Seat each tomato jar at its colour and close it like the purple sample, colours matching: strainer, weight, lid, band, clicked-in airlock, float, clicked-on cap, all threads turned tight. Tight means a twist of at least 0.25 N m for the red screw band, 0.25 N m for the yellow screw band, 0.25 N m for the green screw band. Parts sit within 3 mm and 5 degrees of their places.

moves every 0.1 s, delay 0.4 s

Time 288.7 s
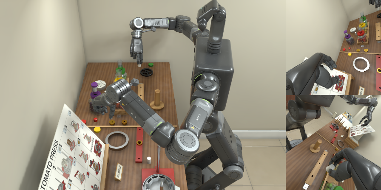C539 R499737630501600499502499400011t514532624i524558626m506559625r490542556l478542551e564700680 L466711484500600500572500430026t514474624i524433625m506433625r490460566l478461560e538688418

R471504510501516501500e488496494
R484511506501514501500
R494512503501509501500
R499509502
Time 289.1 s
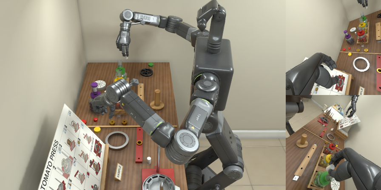C539 R477727638501600499480499402011t514532624i524558626m506559625r490542556l478542551e551698675 L466711484500600500572500430026t514474624i524433625m506433625r490460566l478461560e538688418

hold
R501500500500500500500
hold
hold
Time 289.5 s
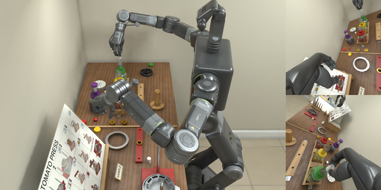C539 R468730641501600500464500407011t514532624i524558626m506559625r490542556l478542551e548698673 L466711484500600500572500430026t514474624i524433625m506433625r490460566l478461560e538688418

hold
hold
hold
R502499500
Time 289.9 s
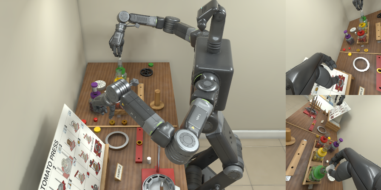C539 R468732641500600500462500407011t514532624i524558626m506559625r490542556l478542551e549698673 L466711484500600500572500430026t514474624i524433625m506433625r490460566l478461560e538688418

R503499500
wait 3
R501501501498500499500t503513497m500494498r500501500
R501504501496500498500t503510497i499492497m500496498l500500499
R501506500496500498500t503509498
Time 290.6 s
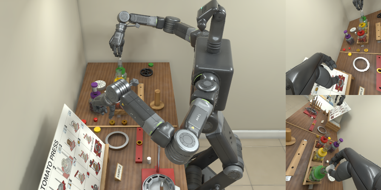C539 R469731641500600500462500407011t514532624i524558626m506559625r490542556l478542551e549698674 L466711484500600500572500430026t514474624i524433625m506433625r490460566l478461560e538688418

R501508500t502508498i499493498m500498499
R501511500t502507498i498495498r500500501l501500501
R501513500r500499502l501500502
R501512500t501506498m500499499l501499502
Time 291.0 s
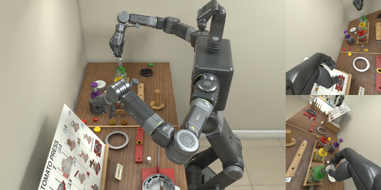C539 R469733641502600497462498407011t515532625i524558626m506558625r490543556l478542551e549699673 L466711484500600500572500430026t514474624i524433625m506433625r490460566l478461560e538688418

R501509500t501506499i499495499m500499500r500499502l500499502
R501504500r500499502l500499502
hold
hold
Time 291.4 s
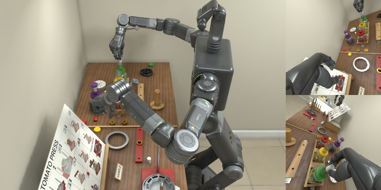C539 R468736641503600496462497408012t515531625i524558626m506559625r490543557l478541552e549701673 L466711484500600500572500430026t514474624i524433625m506433625r490460566l478461560e538688418

R502499500r500500501l501500501
hold
Rt501503499i500498499m500499499
Rt500500499i500499500m500499500r500500499l500500499
R501499500t500499500i500501500m500501500
Rt500499500i499502500m500502500
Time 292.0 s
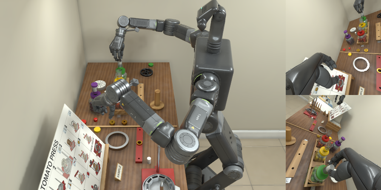C539 R469739641503600496462497408013t515531625i524558626m506559626r490541560l479540555e549702673 L466711484500600500572500430026t514474624i524433625m506433625r490460566l478461560e538688418

Rt500498500i499503500m500503500
Rt500497500i500503500m500504500
Rt500495500i500509499m500507500r500500502l500500502
Rt500498500i500507499r500499504l500499503
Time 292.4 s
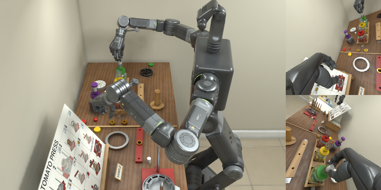C539 R469739641503600496462497408015t515529625i524559626m506559626r490541560l479540554e549702673 L466711484500600500572500430026t514474624i524433625m506433625r490460566l478461560e538688418

Rr500499505l501498503
Ri500501500m500501500r500499503l501499503
R501495500r500500502
R501488500t500501500i500499500r500500502
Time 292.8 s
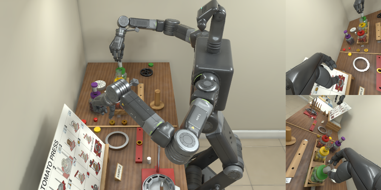C539 R469739641503600496462497408025t515525625i524565626m506566625r490541561l478540555e549702673 L466711484500600500572500430026t514474624i524433625m506433625r490460566l478461560e538688418

R501477500l500500501
R501467500
R502461500
R501458500
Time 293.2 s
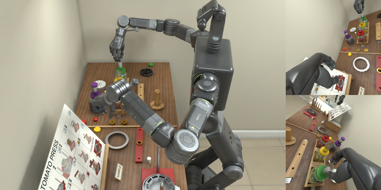C539 R469738641503600496462497408027t515526625i524568626m506568626r490540565l479539558e549702673 L466711484500600500572500430026t514474624i524433625m506433625r490460566l478461560e538688418

R501462500e494483498
R501471500e497484499
R502482500e497491499
R502491500e498497499
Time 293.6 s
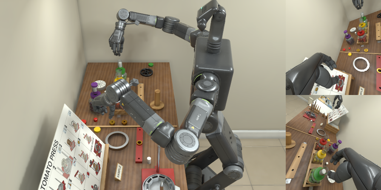C539 R469728641502600496462497408026t515526625i524567625m506568626r490540566l479538559e548698673 L466711484500600500572500430026t514474624i524433625m506433625r490460566l478461560e538688418

hold
R501499501
hold
B500500501
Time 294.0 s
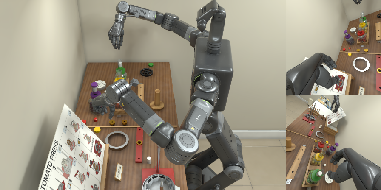C539 R469716641503600496462497407026t515526625i524567625m506568626r490540566l479538559e546692672 L466711484500600500572500430026t514474624i524433625m506433625r490460566l478461560e538689418

B500498508
B499493520
B499488536
B499483550
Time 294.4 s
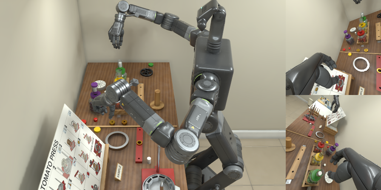C539 R469716641503600496462497408026t515526625i524567625m506568626r490540566l479538559e546692672 L466711484500600500572500430026t514474624i524433625m506433625r490460566l478461560e538688418

B499480561
B499476570
B499475574
B499474578
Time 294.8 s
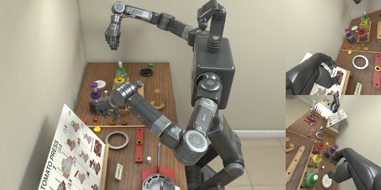C539 R463716635503600496469497405026t515526625i524567625m506568626r490540566l479538559e540692672 L472711478500600500576500436026t514474624i524433625m506433625r490460566l478461560e546688418

B499476575
B500477571
B500479562
B499482553
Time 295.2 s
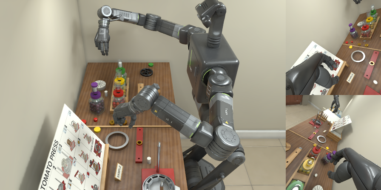C539 R450716619504600497489497401026t515526625i524567625m506568626r490540566l479538559e518692671 L490711467500600500588500452026t514474624i524433625m506433625r490460566l478461560e573688423

B499487540
B499492525
hold
hold
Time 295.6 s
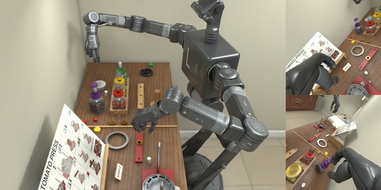C539 R439716601504600497508497400026t515526625i524567625m506568626r490540566l479538559e496692664 L508711460500600500595500470026t514474624i524433625m506433625r490460566l478461560e600688432

hold
hold
hold
hold
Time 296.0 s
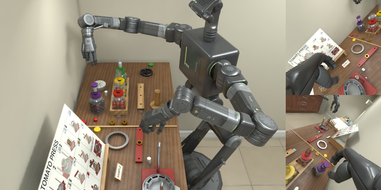C539 R437716595504600498514497401026t515526625i524567625m506568626r490540566l479538559e488692661 L515711459500600500597500476026t514474624i524433625m506433625r490460566l478461560e610688438

R504491498500502500500t500498500i500502500m500502500
R507483492500504501500
R515480479500506501500m500501500
R523486468500507501500
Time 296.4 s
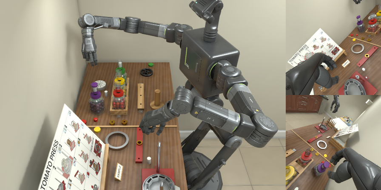C539 R437716595504600498514497401026t515526625i524567625m506568626r490540566l479538559e488692661 L515711458500600500597500476026t514474624i524433625m506433625r490460566l478461560e610688438

R530495458500507501500
R533502453500507501500e497501494
R534509452500506500500e495501490
R534512453500505500500e494502487
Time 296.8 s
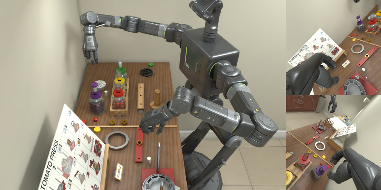C539 R439711592504600498510497400030t515525625i524569625m506569626r490540566l479538559e488691661 L515711458500600500597500476026t514474624i524433625m506433625r490460566l478461560e610688438

R533515453500504500500e493504484
R533516454500504500500
R533519454500504500500
R533521454500504501500
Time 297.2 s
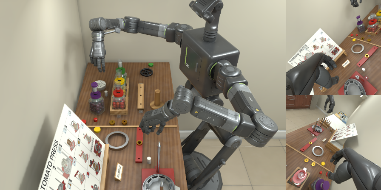C539 R451711574502600498500498400030t515524625i524569625m506569626r490540566l479538559e487691659 L515711458500600500597500476026t514474624i524433625m506433625r490460566l478461560e610688438

R532522455500504501500
R531523456500504500500
R531524457499504500500e493505465
R531525457499504500500
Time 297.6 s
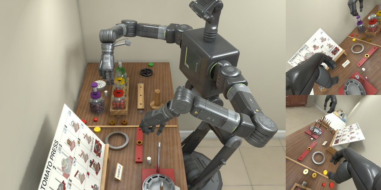C539 R464718555502600499495499400030t515524625i524569625m506569626r490540566l479538559e484693651 L515711458500600500597500476026t514474624i524433625m506433625r490460566l478461560e610688438

R531525458499503501500
R530527458500503501500
R530528459500504501500
R529530458500504500500
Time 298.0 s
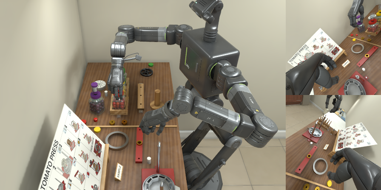C539 R478729535502600499489499401030t515524625i524569625m506569626r490540566l479538559e481696638 L515711458500600500597500476026t514474624i524433625m506433625r490460566l478461560e610688438

R529530459500504500500
R529532460500504500500
R529533461499504501500
R528535462499504501500e516519456
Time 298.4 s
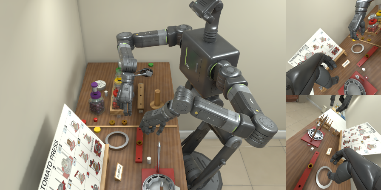C539 R489740518501600499484499401030t515524625i524569625m506569626r490540566l479538559e480700622 L515711458500600500597500476026t514474624i524433625m506433625r490460566l478461560e610688438

R526536463500505501500e519519457
R525537465500505501500e522520459
R523541468500506501500e524523463
R520541473500506501500
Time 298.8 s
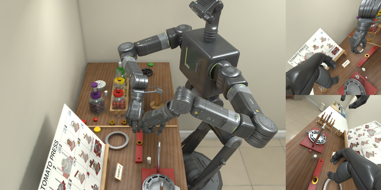C539 R500753502501600499479500402030t515524625i524569625m506569626r490540566l479538559e483707605 L515711458500600500597500476026t514474624i524433625m506433625r490460566l478461560e610688438

R514535482500506501500
R509527490499505500500
R503515498499503500500
R500506501
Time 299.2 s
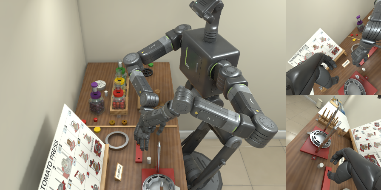C539 R509769488500600500472500404030t515524625i524569625m506569626r490540566l479538559e491715589 L515711458500600500597500476026t514474624i524433625m506433625r490460566l478461560e610688438

hold
hold
R501499501
hold
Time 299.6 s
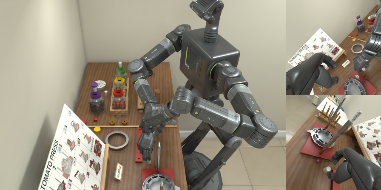C539 R512778484500600500466500406030t515524625i524569625m506569626r490540566l479538559e498722583 L515711458500600500597500476026t514474624i524433625m506433625r490460566l478461560e610688438

hold
R501505502e504507499
R501511502t500504500i500497500m500497500e508516501
R500515502t500506500i500495500m500495500e509517501
R500514502t500506500i500495500m500495500
R501510501t500505500i500494500m500494500
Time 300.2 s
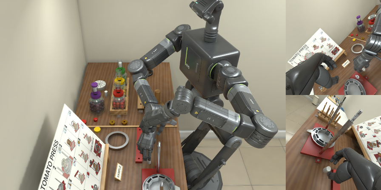C539 R512779484500600500467500406030t515524625i524569625m506569626r490540566l479538559e498722583 L515711458500600500597500476026t514474624i524433625m506433625r490460566l478461560e610688438

R501505501t500505500i500494500m500494500
Rt500505500i500494500m500494500
R500500502t500500499i500494500m500500499
Rt500505498i499498499m500497498
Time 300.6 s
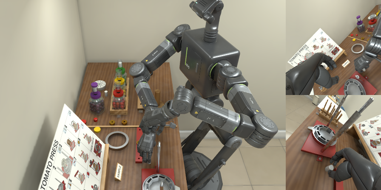C539 R512784484500600500467500406020t515530625i524565626m506565626r490540566l479538559e500727584 L515711458500600500597500476026t514474624i524433625m506433625r490460566l478461560e610688438

Rt501512496i499497498m500495497r500500498l500501499
Rt502516496i499496498m500493498r500500497l501500497
Rt502512497m500495498l501501497
Rm499494498r500500497
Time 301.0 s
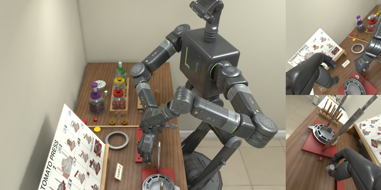C539 R512785484500600500467500406014t515531625i524558626m506561626r490540566l479538559e501728584 L515711458500600500597500476026t514474624i524433625m506433625r490460566l478461560e610688438

R501494501r500500497l501500498
R501485502t501511497i499494498r500500497l500500498
R498473507500497500500r500500497l500500498
R494462515500493500500m500493498r500500497l500500498
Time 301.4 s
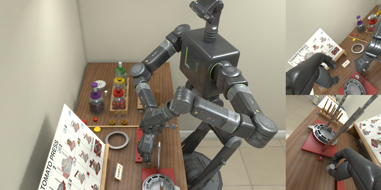C539 R512785484500600500467500406012t515534624i524560626m507561625r490540564l479539557e501728584 L515711458500600500597500476026t514474624i524433625m506433625r490460566l478461560e610688438

R489456525500491500500t501512496l500501498
R486455534500491500500t501513496i498494498m500493497r500501498l500501498e474476530
R483457541500492500500t501514495i498493497e474475537
R482460544500493500500m500492496r499501498l500501499e476476541
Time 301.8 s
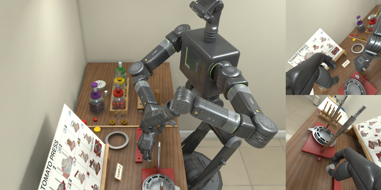C539 R512779485500600500469500405011t515533624i524559625m506561625r491540560l479539554e499726585 L515711458500600500597500476026t514474624i524433625m506433625r490460566l478461560e610688438

R481463547501493500500m500493497r499501499e480479544
R481466547501494500500i499493498l500501499e483478545
R480466549501494500500
R479468549500494499500t500514496r500502499
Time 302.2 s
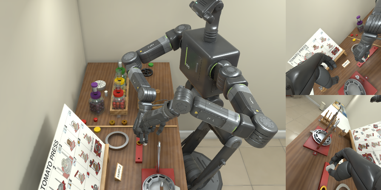C539 R506762498500600499480499402011t515534624i524559625m506560625r491541557l479540552e489717596 L515711458500600500597500476026t514474624i524433625m506433625r490460566l478461560e610688438

R479469551500494499500
R479471551500495499500
R478472551501495500500
R478474552501495500500
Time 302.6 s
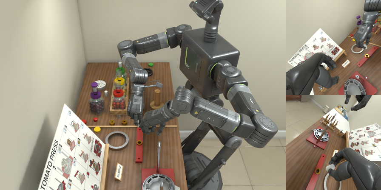C539 R498749516499600500488500401011t515533624i524559625m506560625r490542557l478542551e482709615 L515711458500600500597500476026t514474624i524433625m506433625r490460566l478461560e610688438

R478475553500494500500
R478477553500494500500
R478479553500494500500e514488544
R477481554501494499500
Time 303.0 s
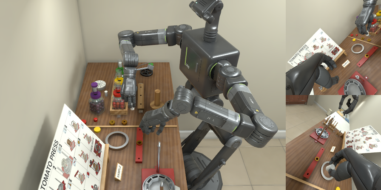C539 R490738536500600500495500400011t514533624i524559625m506560625r490543556l478542551e481703635 L515711458500600500597500476026t514474624i524433625m506433625r490460566l478461560e610688438

R477485555501493499500
R476488556500492500500
R478495553500491500500
R481502546500490500500
